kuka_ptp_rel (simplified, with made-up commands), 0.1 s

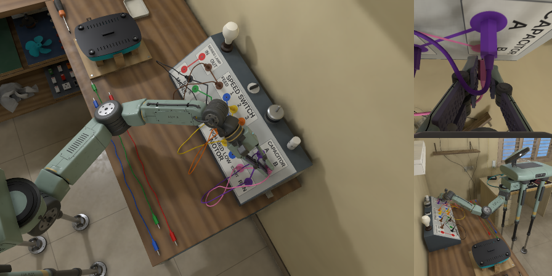R joints -38 83 65 82 -105 -55 -113, 903 -188 153, 40 -80 -45, 81 8 58, 13. Torso joints 556. Base. Camera 531 -303 1008, 26 31 -91, 88 -46 10

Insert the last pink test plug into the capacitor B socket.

PTP_REL {A1 -0.22, A2 -0.16, A3 -0.09, A4 0.03, A5 -0.07, A6 -0.17, A7 0.23}
GRIP(8.0)
